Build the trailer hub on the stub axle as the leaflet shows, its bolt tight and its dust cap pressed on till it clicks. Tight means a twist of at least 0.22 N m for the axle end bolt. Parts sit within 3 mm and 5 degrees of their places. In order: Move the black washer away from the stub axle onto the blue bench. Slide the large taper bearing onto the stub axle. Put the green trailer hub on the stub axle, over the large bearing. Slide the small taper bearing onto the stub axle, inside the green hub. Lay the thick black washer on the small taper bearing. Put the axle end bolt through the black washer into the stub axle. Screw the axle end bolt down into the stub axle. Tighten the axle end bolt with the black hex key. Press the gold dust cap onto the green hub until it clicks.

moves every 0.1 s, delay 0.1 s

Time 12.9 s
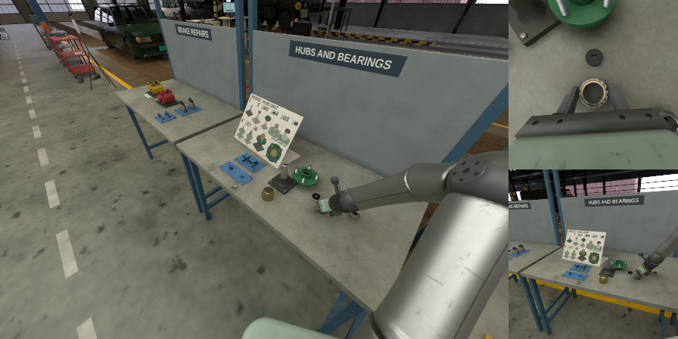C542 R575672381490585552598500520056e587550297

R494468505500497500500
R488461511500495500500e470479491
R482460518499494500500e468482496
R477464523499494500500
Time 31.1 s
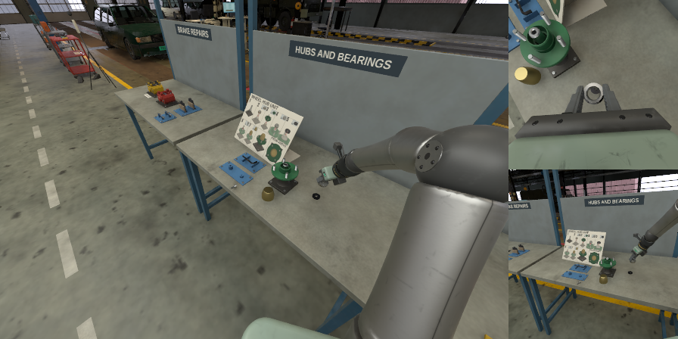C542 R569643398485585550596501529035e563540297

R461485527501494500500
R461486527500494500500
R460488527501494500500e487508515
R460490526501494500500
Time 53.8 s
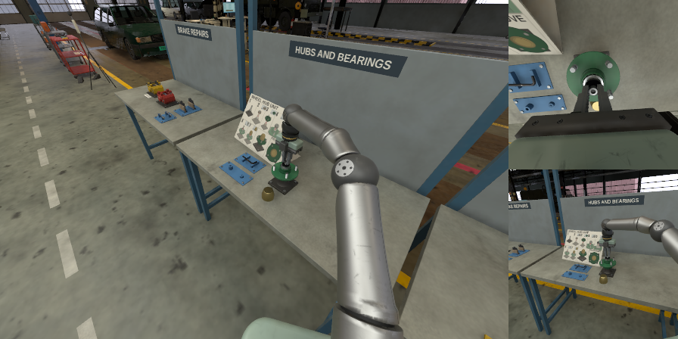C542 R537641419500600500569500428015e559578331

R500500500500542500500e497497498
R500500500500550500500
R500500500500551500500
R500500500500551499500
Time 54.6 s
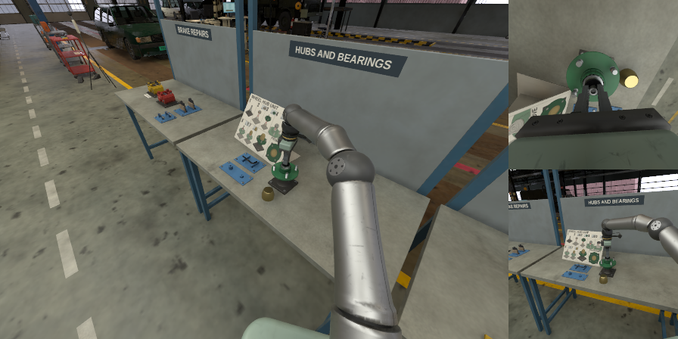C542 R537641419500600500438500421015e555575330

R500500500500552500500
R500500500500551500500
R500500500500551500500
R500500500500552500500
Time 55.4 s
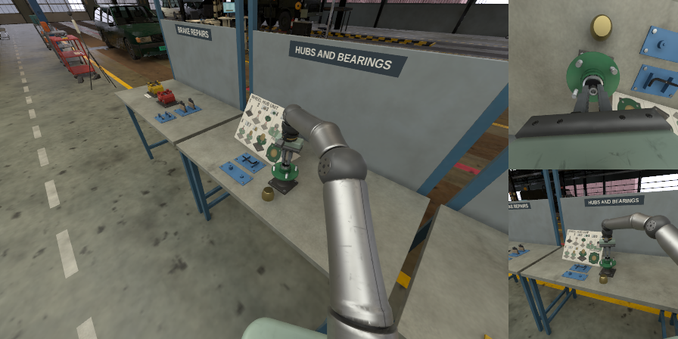C542 R537641419500600500423500564015e549572329

R501500500500551500500
R501500500500551500500
R500500500500551500500
R500500500500552500500
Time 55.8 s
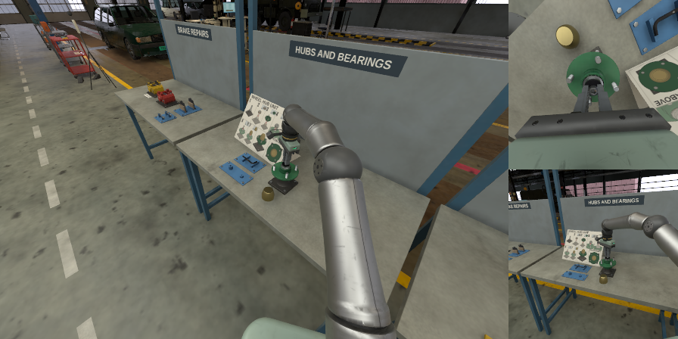C542 R537641419500600500491500600015e545571329

R501500500500552500500
R501500500500551500500
R501500500499547500511
R500500500500529500500
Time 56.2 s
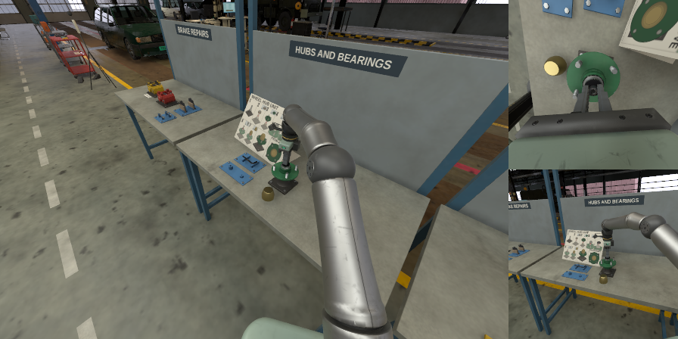C542 R537641419500600500565500576016e541571329

R499500500500510500500
hold
hold
hold
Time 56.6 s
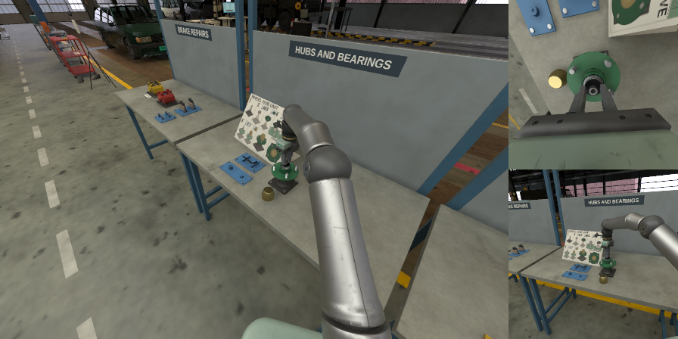C542 R537641419500600500577500564026e541571329

hold
R501500500500478500500
R500499500500456500500e510500500
R500499500500449500500
R500500500500448500500
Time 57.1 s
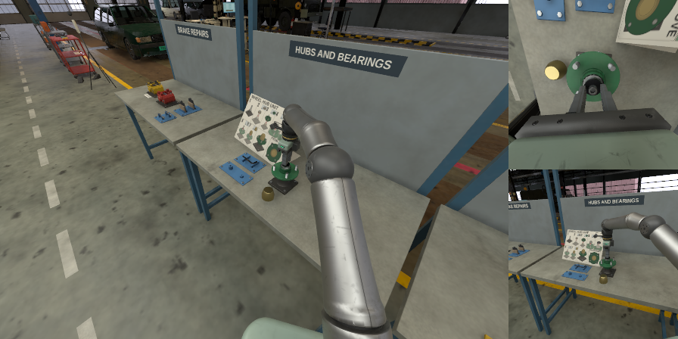C542 R537640419500600500552500586026e543571329

R499500500500448500500
R500500500500449500500
R500500499500449500500
R500500500500448500500
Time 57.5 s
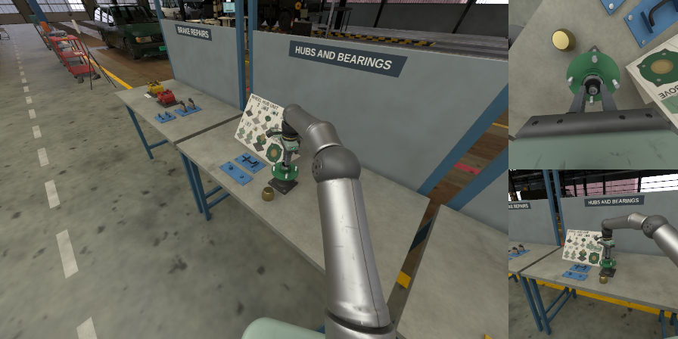C542 R537640419500600500465500594026e547571329

R500500500500449500500
R500501500499449500500
R500500500500448500500
R500500500500449500500e510504501
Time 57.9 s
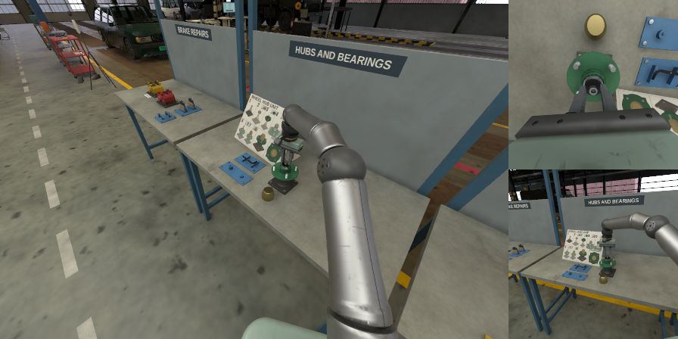C542 R537641419500600500409500540026e550572330

R500499500500449500500
R500500500500449500500
R500500500500449500500
R500500500500449500500
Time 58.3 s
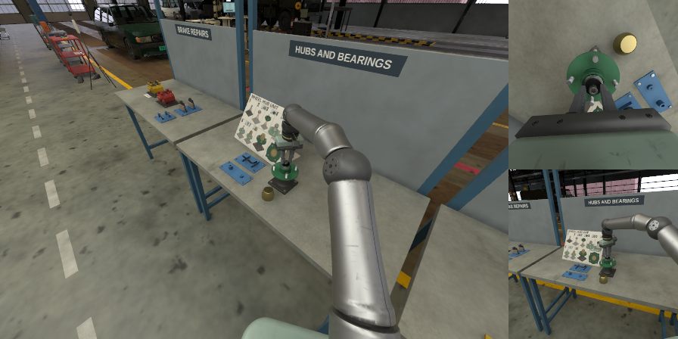C542 R537640419500600500404500473026e553573330

R500501500500448500500
R500500500500448500500
R500500500500449500500
R500500500500449500500
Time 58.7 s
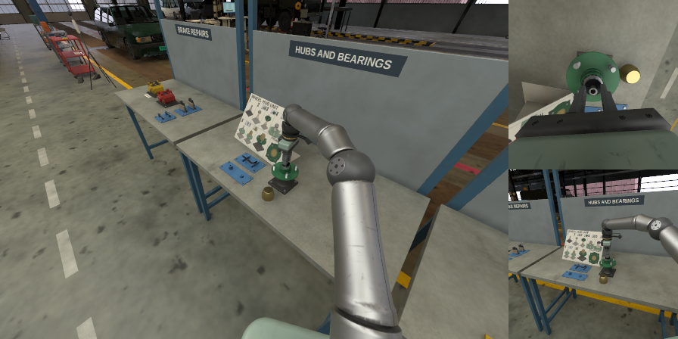C542 R537640419500600500452500412026e556575330

R500500500500449500500
R500500500500449500500e508506502
R500500500500448500500
R500500500500452500500
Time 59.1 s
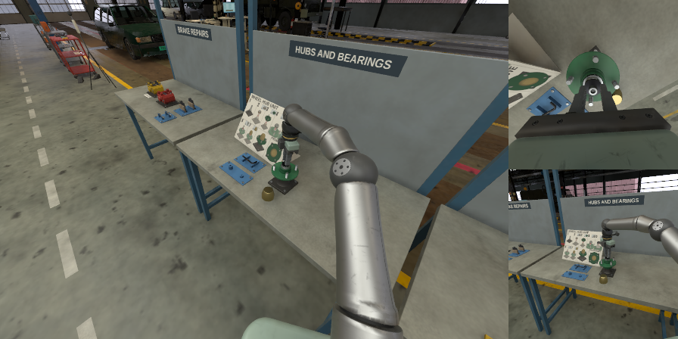C542 R537640419500600500529500404026e558577331

R500500500500471500500
hold
R500500500500499500500
R500500500500500500474
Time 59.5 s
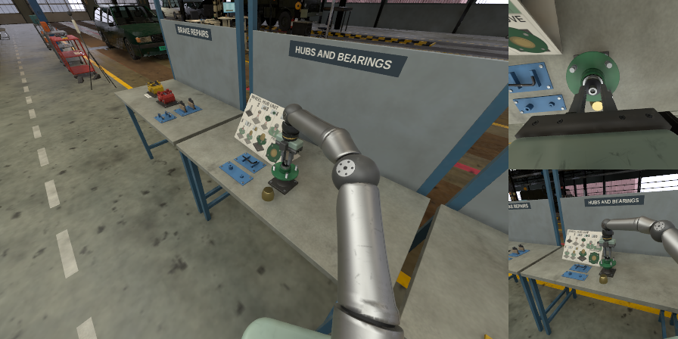C542 R537640419500600500569500428026e560578331

hold
hold
R500500500
R500500500500504500500
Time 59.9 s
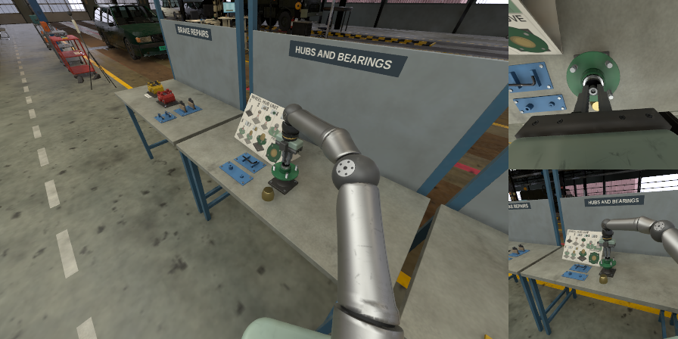C542 R537640419500600500569500428015e560578331

R500500500500522500500
R500500500500542500500
R500500500500550500500
R500500500500551500500
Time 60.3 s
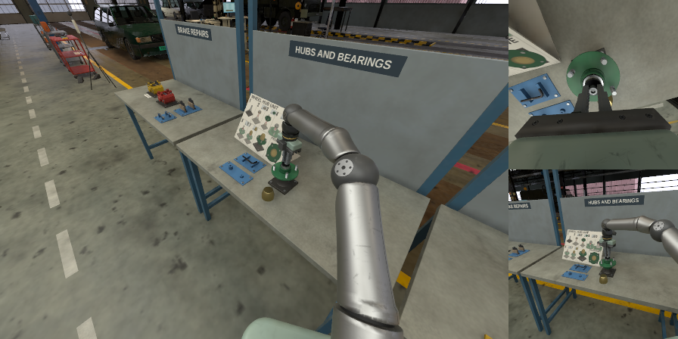C542 R537640419500600500532500405015e558577331

R500500500500551500500e496497499
R500500500500551500500
R500500500500551500500
R500500500500552500500
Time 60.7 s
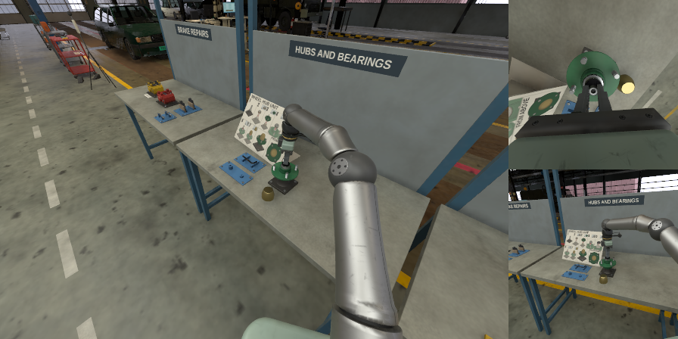C542 R537640419500600500464500407015e556575330

R500500500500552500500
R500500500499551500500
R500500500499551500500
R500500500500551500500e496497499
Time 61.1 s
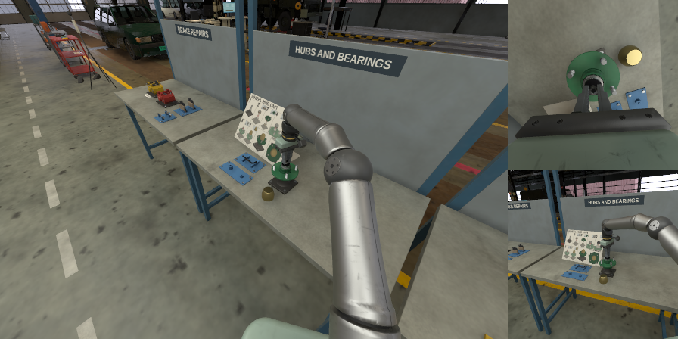C542 R537640419500600500405500470015e552573330

R500500500500551500500
R500500500500552500500
R500500500500552500500
R500500500500551500500
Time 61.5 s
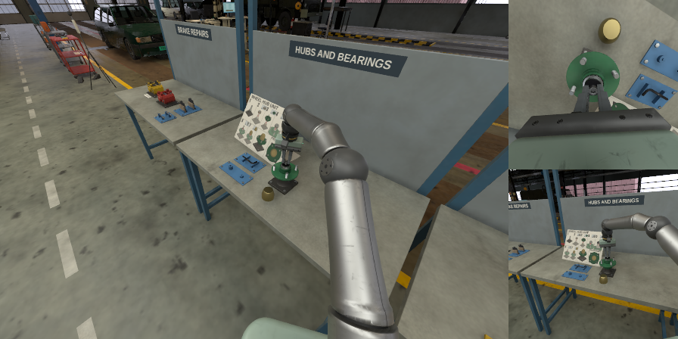C542 R537641419500600500412500547015e549572330

R500500500500551500500
R500500500500552500500
R500500500500551500500
R500500500500551500500e496499500
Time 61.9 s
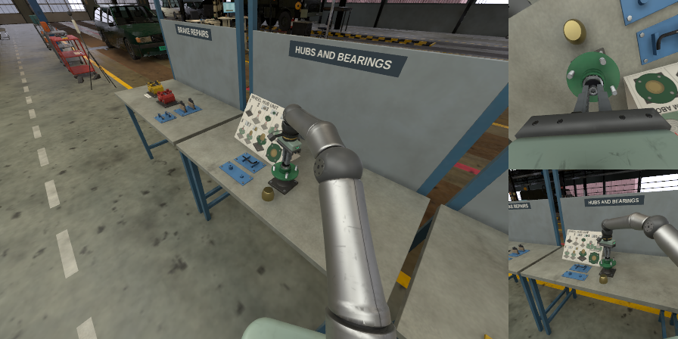C542 R537641419500600500472500596015e546571329

R500500500500551500500
R500500500500551500500
R500500500500552500500
R500500500500548500511
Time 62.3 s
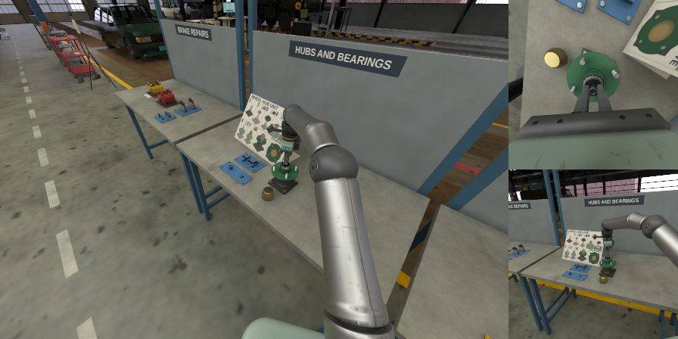C542 R537641419500600500540500592014e544571329

R500500500500529500500
R500500500500510500500
hold
hold
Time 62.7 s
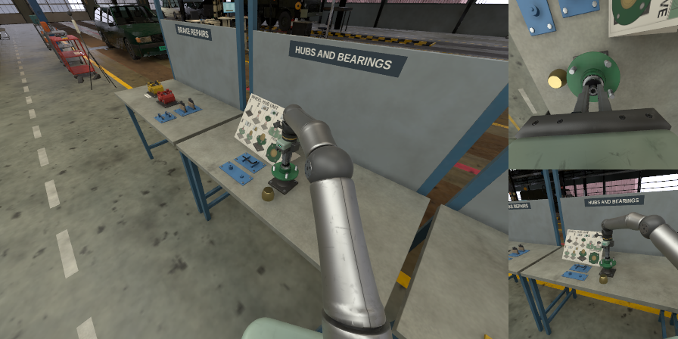C542 R537641419500600500577500564025e541571329

hold
hold
hold
R500500500500478500500
R500501500500455500500
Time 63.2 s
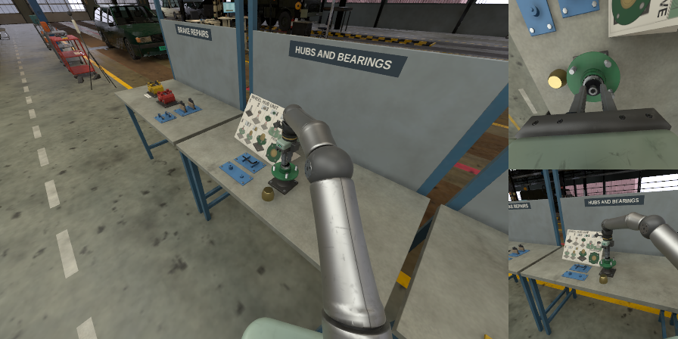C542 R537641419500600500567500574025e542571329

R501501500500449500500
R501500499500449500500
R500500499500448500500
R500500500500449500500
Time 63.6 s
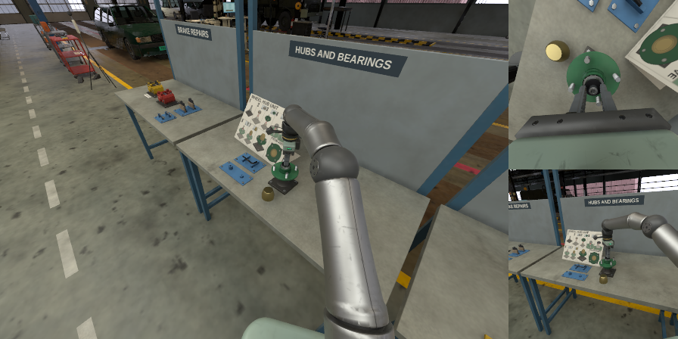C542 R537641418500600500504500600025e544571329

R500500501500449500500
R500500500500448500500e510503501
R500500500500448500500
R500500500500449500500
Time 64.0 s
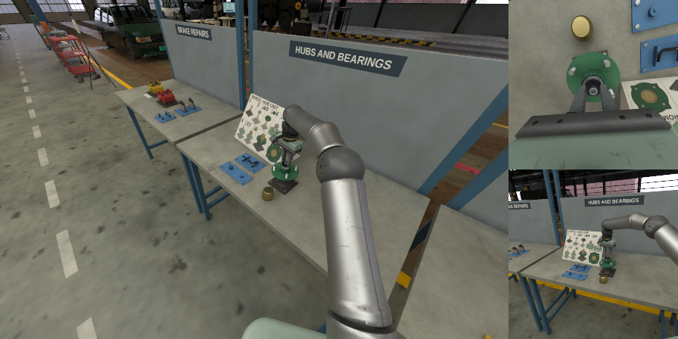C542 R537641419500600500424500565025e549572330

R500500500500449500500
R500500500500449500500
R500500500500449500500
R500500500500449500500
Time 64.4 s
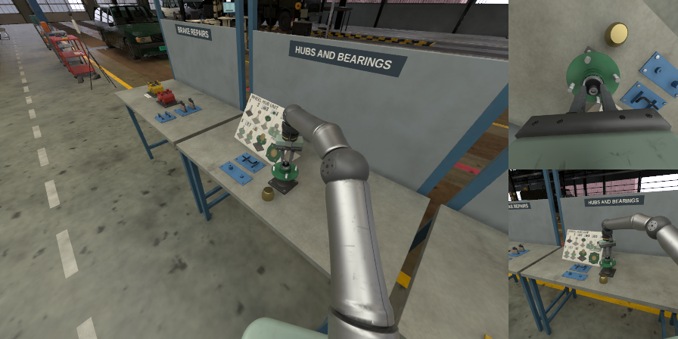C542 R537641419500600500400500492025e552573330

R500500500500449500500
R500500500500449500500e510505501
R500500500500449500500
R501500500500448500500
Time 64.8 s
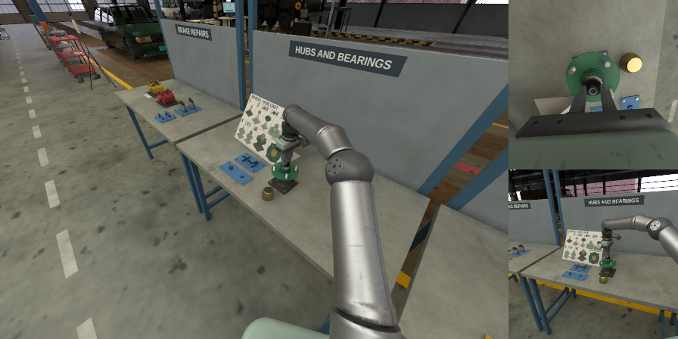C542 R537641419500600500428500430025e555575330

R500500500500448500500
R500500500500449500500
R500500500500449500500
R500500500500449500500
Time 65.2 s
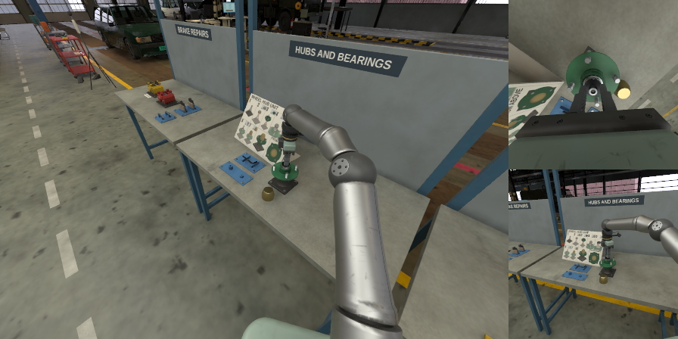C542 R537641419500600500500500400025e557576331

R499500500500449500500
R500500500500452500500
R501500500500470500500
R500500500
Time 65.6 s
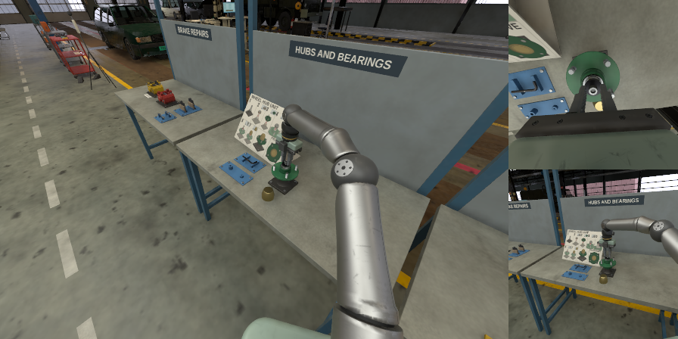C542 R537641419500600500568499427025e559578331

hold
R500500500500500500474
hold
R500500500
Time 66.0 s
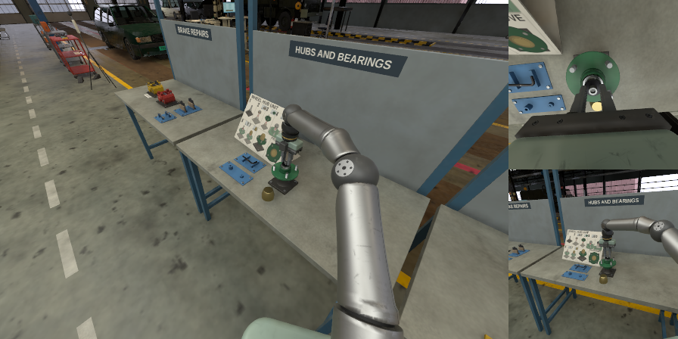C542 R537641419500600500569500428015e559578331

hold
R500500500500504500500
R500500500500522500500e501500499
R500500500500542500500
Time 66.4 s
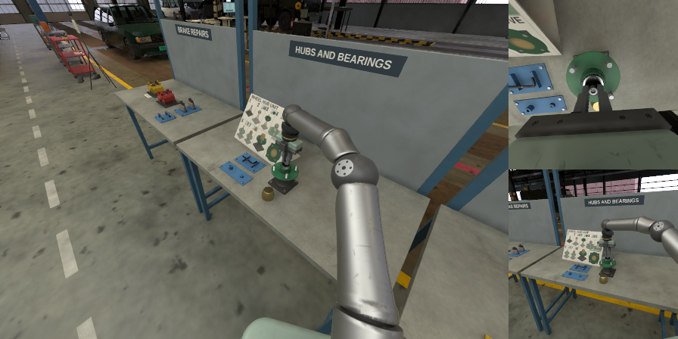C542 R537641419500600500564500423015e559578331

R500500500500550500500
R500500500500551500500
R500500500500552500500
R500500500500552500500
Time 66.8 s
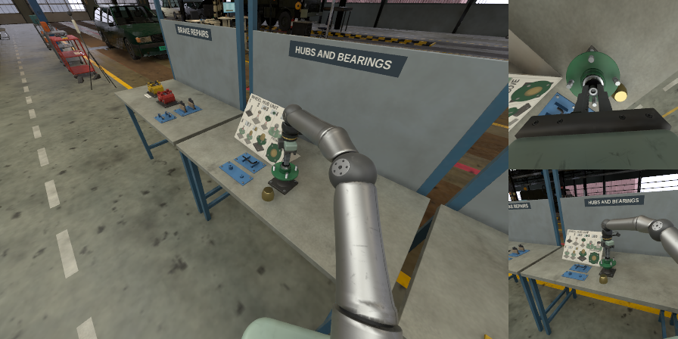C542 R537641419500600500483500402015e557576331

R500500500500551500500
R500500500500551500500
R500500500500551500500e496497499
R500500500500551499500
